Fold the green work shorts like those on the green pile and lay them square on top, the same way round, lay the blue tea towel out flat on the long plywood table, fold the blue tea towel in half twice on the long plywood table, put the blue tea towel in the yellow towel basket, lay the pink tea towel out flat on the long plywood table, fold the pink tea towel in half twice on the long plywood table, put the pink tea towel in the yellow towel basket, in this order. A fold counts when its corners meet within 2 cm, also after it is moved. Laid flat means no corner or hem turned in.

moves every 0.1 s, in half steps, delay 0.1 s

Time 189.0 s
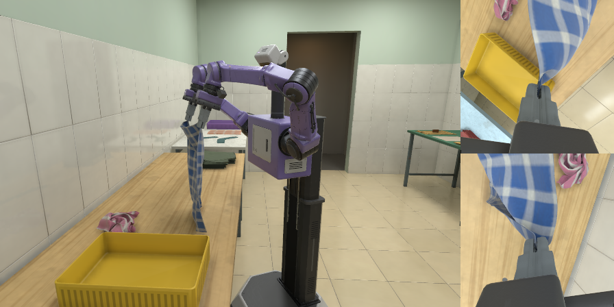C513 R449540588468594488412466468002e472516674 L469540533468594488588534532002e554500492

B498500498
B490500488
B478501472
L505498505 B465501455
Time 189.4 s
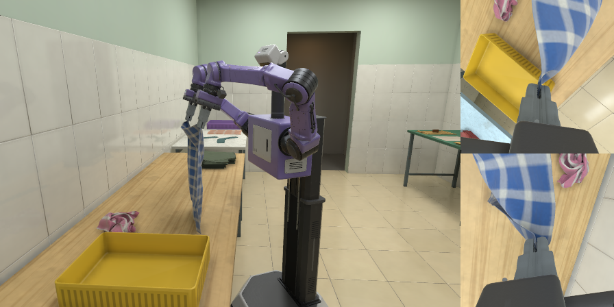C513 R450540590468594489411466469002e474516675 L469540534468594489589534531002e555500492

L510494512 B454502443
R511496508 B446503434
R508498503500500502500 B442504428
B443504429
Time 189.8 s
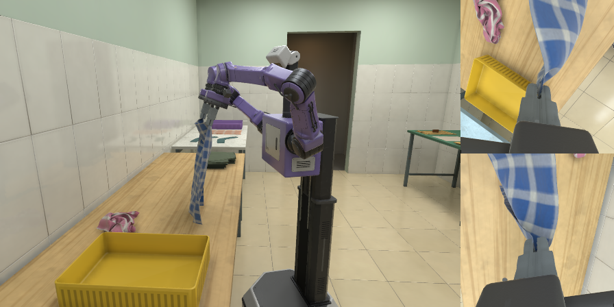C513 R468540613467594494407466483002e505516693 L478540555467594493593534517002e555500500

R500500498 B446503434
B453503443
B462502454
R494500497 B475501469
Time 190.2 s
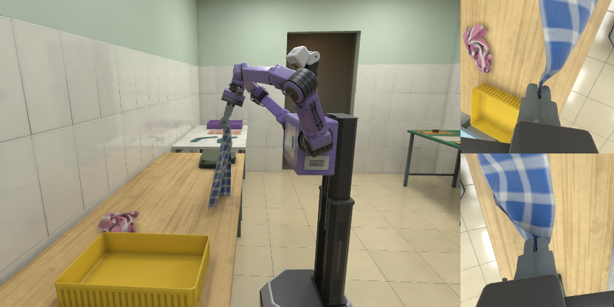C513 R496540638465594501406465502002e547517709 L494539579466594500594534498002e558500510

L492502497 B488501487
R489504494 L489504494
hold
R494502497
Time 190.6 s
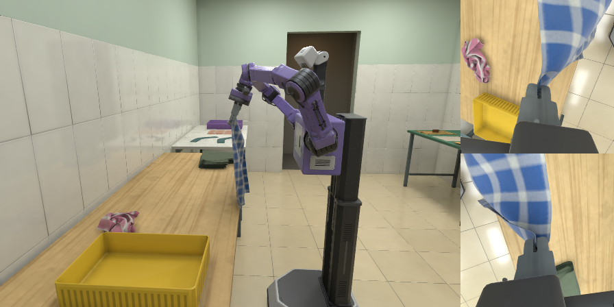C513 R505539644465594503407465507002e560517712 L500539585466594502594534493002e560500512

hold
hold
R510500504500500500500 L510498502 B500500500
R513502506500500498500 L512502500500500498500e497506493
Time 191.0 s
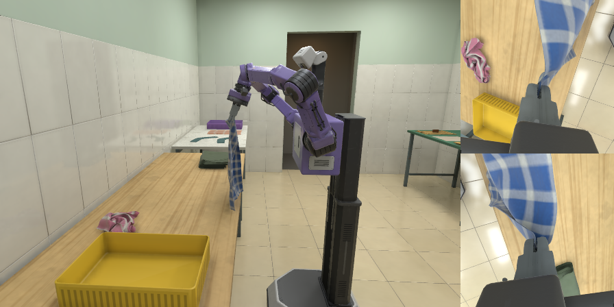C513 R504540643466594503406465507002e560516711 L499540585466594502594534493002e560500512

R524504512501500496500 L524504500501500496500e494510489
R537502519499500494500 L536502502499500494500e496510487
R549500525499500494500 L548500502e498510486
R552500527499500494500 L552500503499500494500e498510486
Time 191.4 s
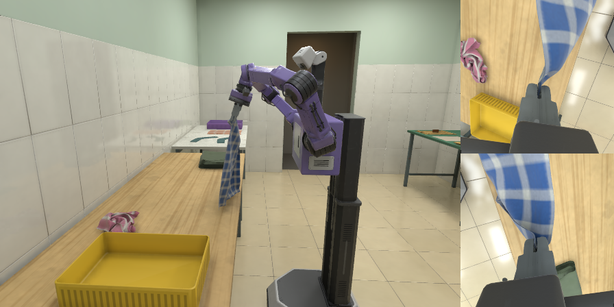C513 R507540644467594503406467507002e562517713 L502540584468595502594532493002e559501511

R552500527499500494500 L552502503e502508486
R552502525499500492500 L550504503499500494500e506504489
R551502525499500492500 L548502502499500494500e504504490
R551502525 L550502503499500492500e500506490
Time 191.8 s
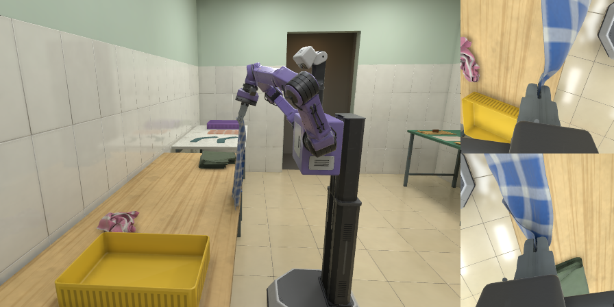C513 R515540649470595502405470507002e567517718 L510540585470595502595530493002e560503508

R543502522499500494500 L542500503e499506492
R534502516 L532502501
L518500501
R509500506
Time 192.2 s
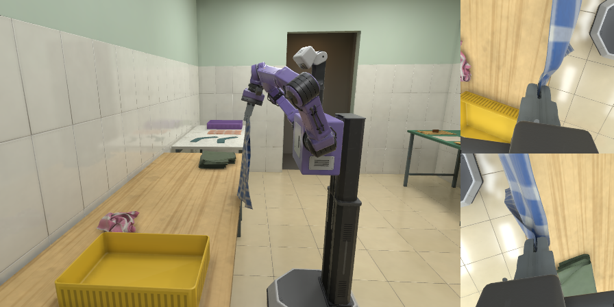C513 R522541652473596501404473507002e571518721 L517540585473596502596527493002e560503507

L504500501500500498500
L502500500
hold
hold
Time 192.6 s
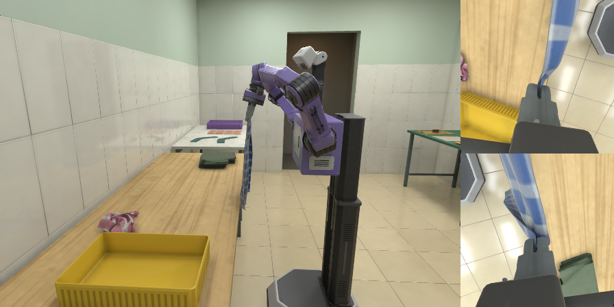C513 R523541653474596502404474507002e572518722 L518540585474597502596526493002e560503507

hold
hold
hold
hold
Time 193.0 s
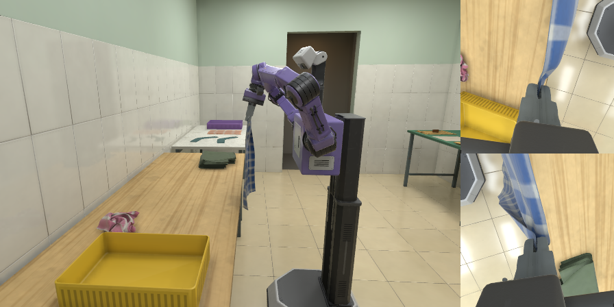C513 R523541653474596502404474507002e572518722 L518541585474597502596526493002e560503507

hold
hold
hold
hold
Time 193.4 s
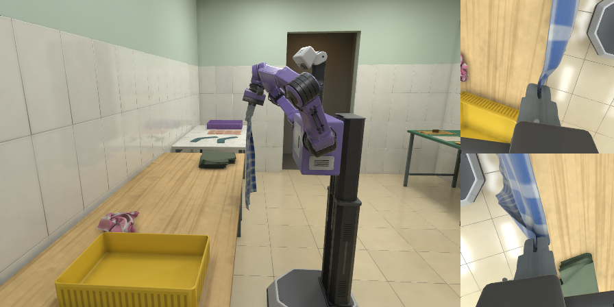C513 R523541653474596502404474507002e572518722 L518541586474597502596526493002e560503507

hold
hold
hold
hold
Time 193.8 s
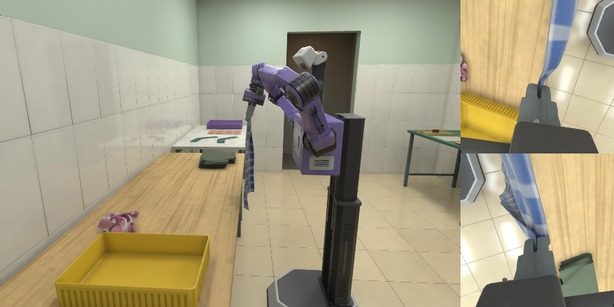C513 R523541653474596502404474507002e572518722 L518541585474597502596526493002e560503507

hold
hold
hold
hold
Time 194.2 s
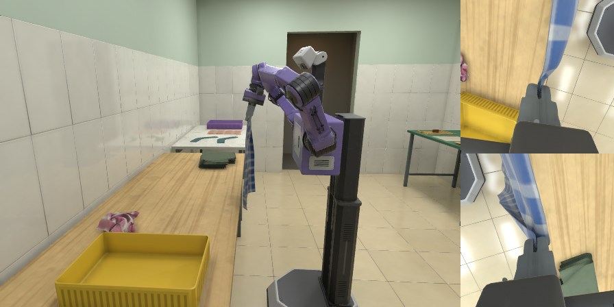C513 R523541653474596502404474507002e572518722 L518541585474597502596526493002e560503507

hold
hold
hold
hold
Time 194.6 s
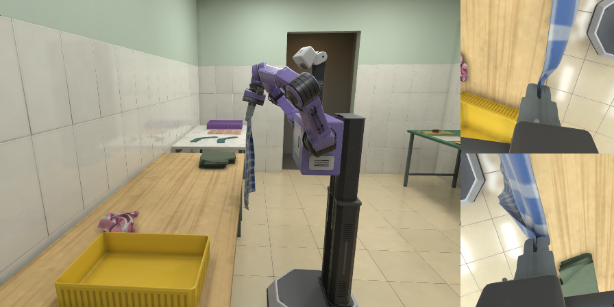C513 R523541653474596502404474507002e572518722 L518541585474597502596526493002e560503507

hold
hold
hold
hold
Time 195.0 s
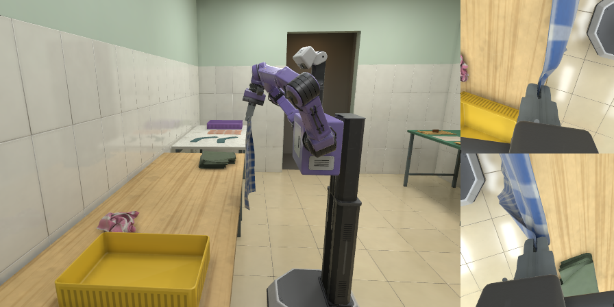C513 R523541653474596502404474507002e572518722 L518541585474597502596526493002e560503507

hold
hold
hold
hold
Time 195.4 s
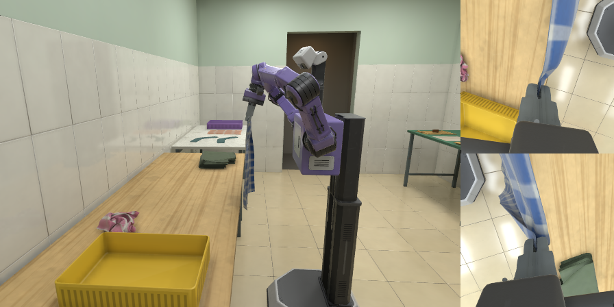C513 R523541653474596502404474507002e572518722 L518541585474597502596526493002e560503507

R500502500 L500502500
R500506500 L500506500
R498512500500500498500 L498512500
R496520499 L494520499500502498500
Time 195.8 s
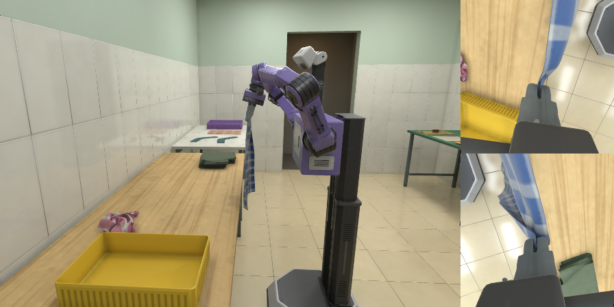C513 R523541653474596502404474507002e572519722 L518541586474597502596526493002e560503507

R490530500501500496500 L490530498501502496500
R486540500501500494500 L486540498
R482550501 L482550499499500494500
R478556500499502494500 L478558500499500494500
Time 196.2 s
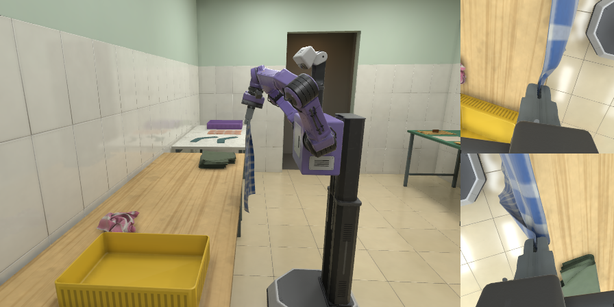C513 R521546653476597502403476507002e571521722 L516546585476597502597524492002e558505506

R473564502499502494500 L474564500499500494500
R471568503499500492500e473534505 L469568501499500494500e464526500
R465574504499500492500e469538505 L464574500499500492500e457530501
R459578503499500492500e465540502 L459580501500500490500e455534504
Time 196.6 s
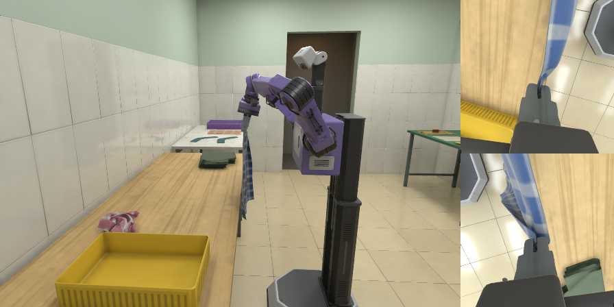C513 R518554653479598502403479508002e568524723 L513554585479598502597521492002e554508506

R453584504500500490500 L453584502500500490500e452534508
R448590505500500490500 L447588503500500490500e451536512
R444592507500500490500 L442592504500500490500e449540516
R440594506500500490500 L438594504500500490500e448542520
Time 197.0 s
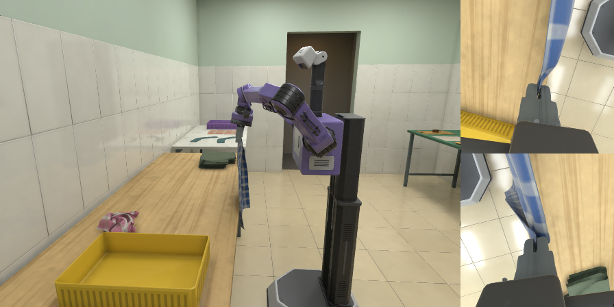C513 R510569654485599502401485508002e561531723 L505569586485599501599515492002e545514508

R436596505500500490500 L438596504500500490500e448544521
R436594505500500490500 L437594503500500490500e449546524
R438592506498500489500 L438592504500500490500e451546526
R440590506498500489500 L440588504500500490500e453548528
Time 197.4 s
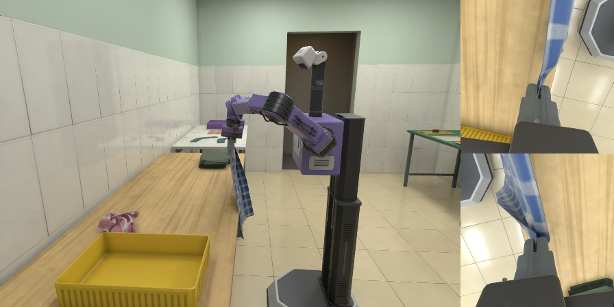C513 R502581654490600501401490508002e556537721 L497582586490600501599510492002e539519511

R442586506498500489500 L442586504500500490500
R444584507498500487500 L442584504500500488500
R444582505498500487500 L442582504498500487500
R444580505500500488500 L442580504498500486500
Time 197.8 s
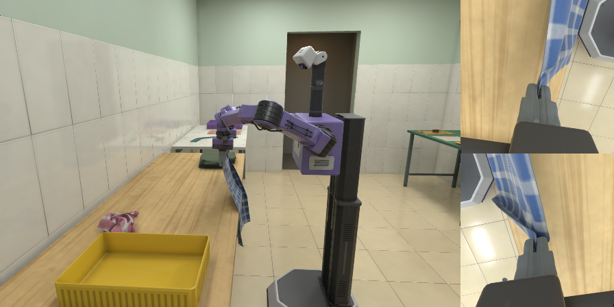C513 R493595655497600500400497508002e550543718 L487595587497600500600503492002e531527516

R447576503500500488500e460540463 L446576505500500488500
R451570504500500488500e464540463 L451570504500500488500
R457560505500500490500 L459560503500500490500
R465548504499500492500 L465548502499500492500
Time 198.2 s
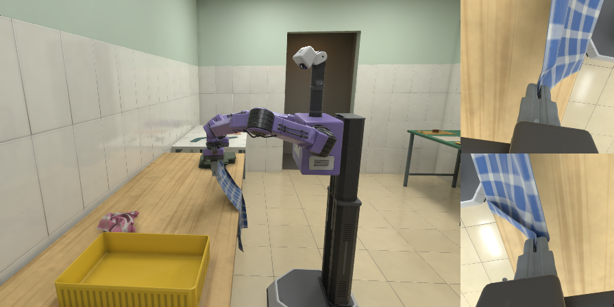C513 R484607656505600500400505508002e544549712 L479607588504600500600496492002e526534522

R475534502 L475534502
R484522501 L484522501
R492512501 L492512501500500498500
hold
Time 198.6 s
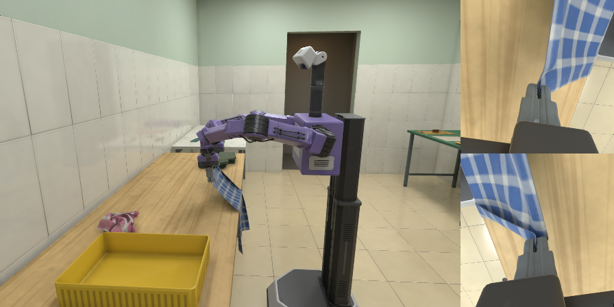C513 R479614657509600500401509508002e540552708 L474614588508600499599492492002e523539527

hold
hold
hold
B502500500
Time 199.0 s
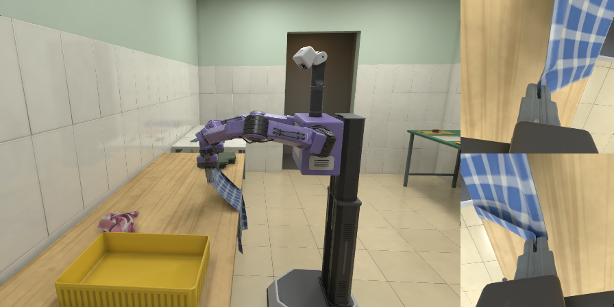C513 R479615657508600500401508508002e540553708 L474615588509600499599491492002e522539527

B511500500
L498500500 B523500500
B536500500
B547500499
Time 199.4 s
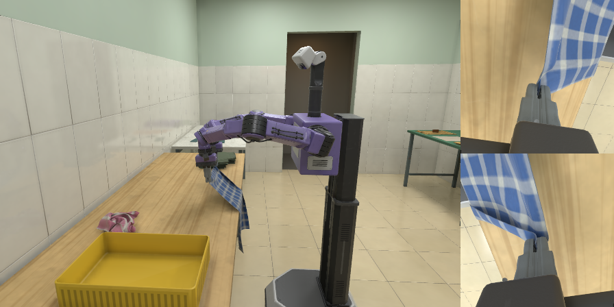C513 R476614657508600500401508507002e536553708 L470614588508600499599492492002e518539528

B556500499
R496502501500500498500 B562500499
B565500499
B564500499
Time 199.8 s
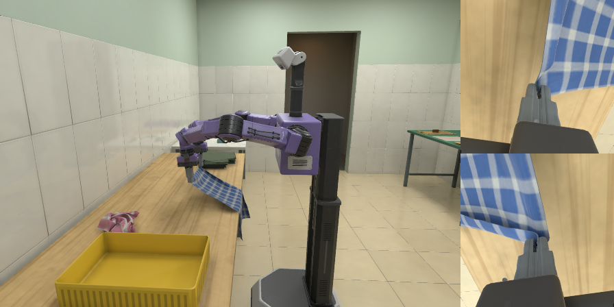C513 R452615659508600500401508508002e513553710 L447615590509600499599491492002e496539529

B561500500
B555500500
B547500500
B536500500
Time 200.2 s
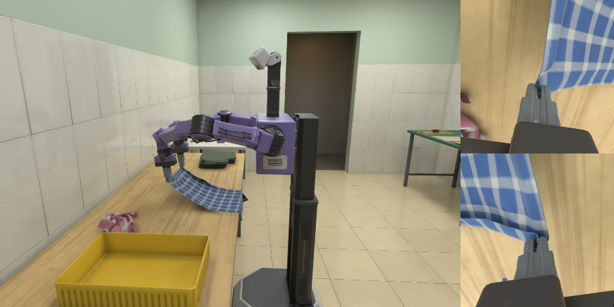C513 R426615661509600500401509508002e488553712 L420615593509600499599491492002e470539532

R506496499 B523500500
B510500500
hold
hold
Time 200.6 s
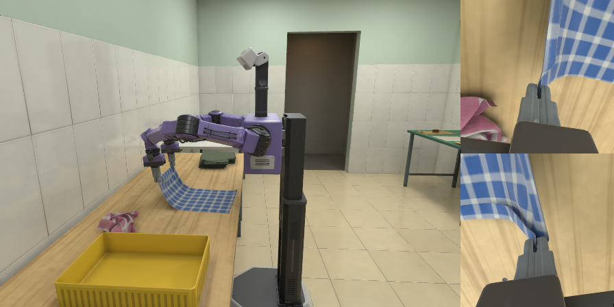C513 R415615662509600500401509508002e477553713 L409615594509600499599491492002e459539533

hold
hold
hold
hold
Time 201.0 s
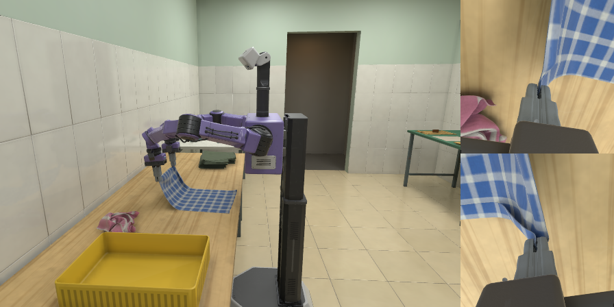C513 R416615662509600500401509508002e477553713 L410615593509600499599491492002e459539533

hold
hold
hold
hold
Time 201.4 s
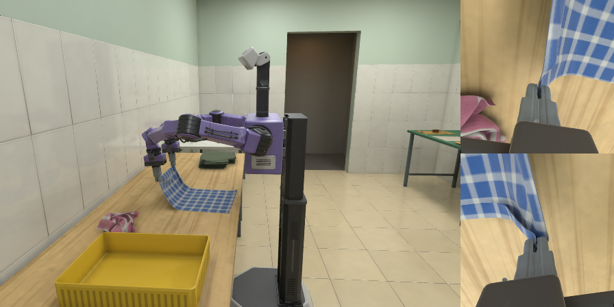C513 R416615662509600500401509508002e477553713 L410615593509600499599491492002e459539533

hold
hold
hold
R498504502 L496504501
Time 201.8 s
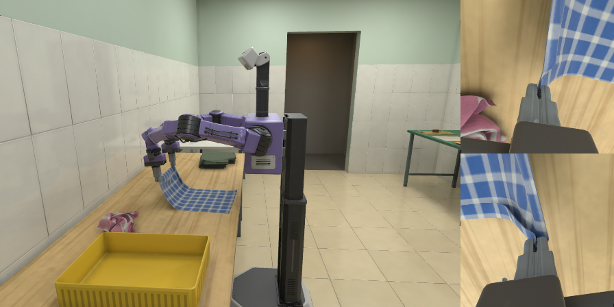C513 R416615662509600500401509508002e477553713 L410615593509600499599491492002e459539533

R492508501 L489508502
R483518503500502502500 L481518503500502502500
R475526504499502504500 L471526505499502504500
R466538506 L462536506
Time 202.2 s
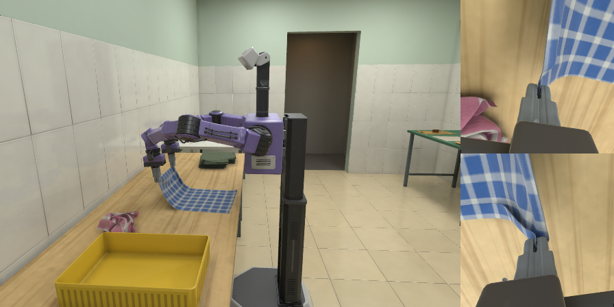C513 R415616662509600500401509508002e476553712 L409616594509600499599491492002e458540534

R460544507501502506500 L454544508501502506500
R458550509501504506500 L452552508501502506500
R456554509501504508500 L450556508501504508500
R456558509501504508500e486538475 L452558508501504508500
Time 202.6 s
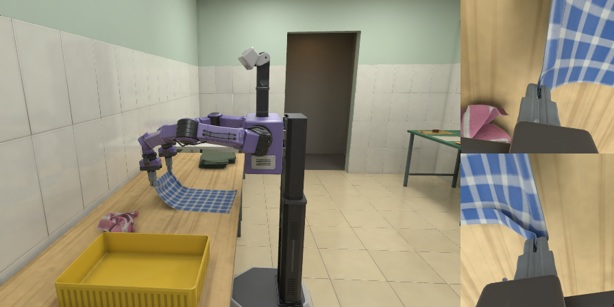C513 R409622663506600500401506509002e475556710 L402622595506600499599494490002e457545538

R456560509501504508500 L454558506501504508500
R458560507501502508500 L456560507501502508500
R462558508501502508500 L459558505501502508500
R464556506501502508500 L462556508501502508500
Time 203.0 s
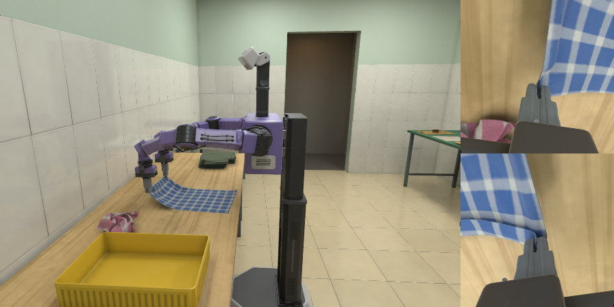C513 R402631664503600500401503511002e472562706 L395631596503600499599497489002e455552544

R468552507501504508500 L464552506501504508500
R471550505501504508500 L469550505501504508500e499548528
R473548505501504508500 L471548505501504508500
R477544504501504506500 L475544504501504508500
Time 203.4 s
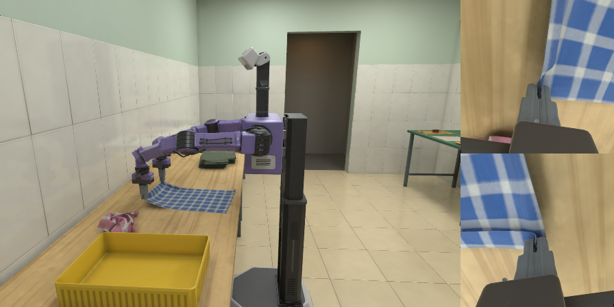C513 R397640665499600500401499513002e471566702 L389639597499600500599501487002e454558550

R481536505501504506500 L479538505501504506500
R485528504 L486528502
R489518502501502504500 L489518502501502504500
hold
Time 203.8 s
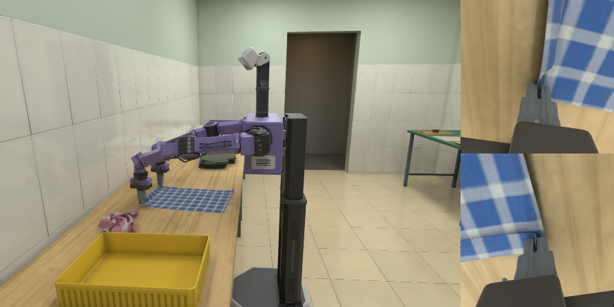C513 R394646666496600501401496515002e470569699 L386646598496600500599504485002e455564554

L496504499
hold
hold
hold
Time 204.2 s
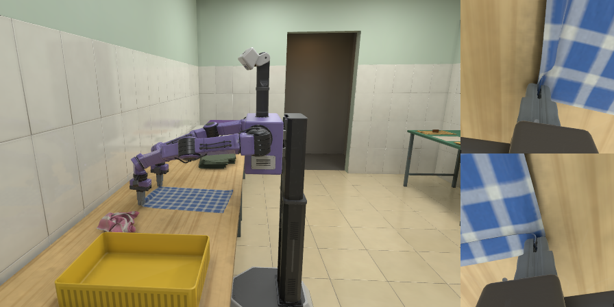C513 R393647666495600501401495515002e470570698 L385647598494600501599506485002e455565554

R496500501500500500507 L496500499500500500507
R492502501500500502515 L492502501500500500514
R487502502 L487502502500500502500
R487502502501500504508 L487502502502500502509
R485500504 L486502502
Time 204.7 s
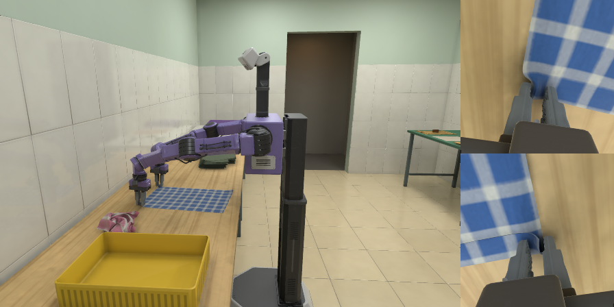C513 R392647666494600501401494515017e470570697 L384647598494600501599506485016e455566555

R487500502501500504508 L486500500501500504508
R486500502 L486502502
R485502504501500504500 L484500501499500504500
R481498503501500506500 L479496503501500506500
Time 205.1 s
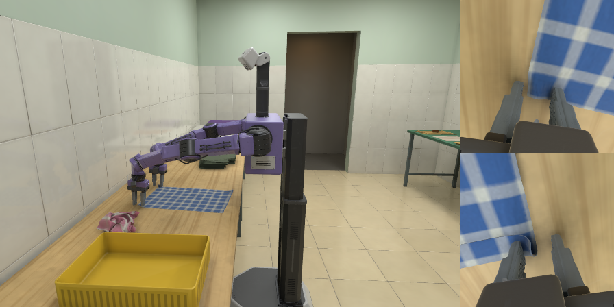C513 R390647667492600501401492515033e469570696 L382647598493600501599508485033e455567557

R477490502501500508500 L477490504501500508500
R482478501501500508500e500498502 L481480503
R489468496 L491468505
R497454493 L497452504
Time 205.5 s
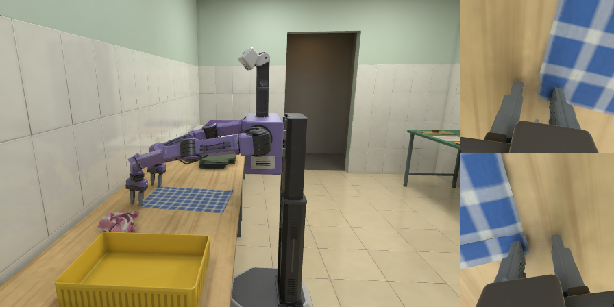C513 R387646667489599502402489515033e469570694 L379646598489599502598511485033e456568560

R502442490 L503442505
R504440490 L503440505
R504448490 L504450503
R503466494 L504466503
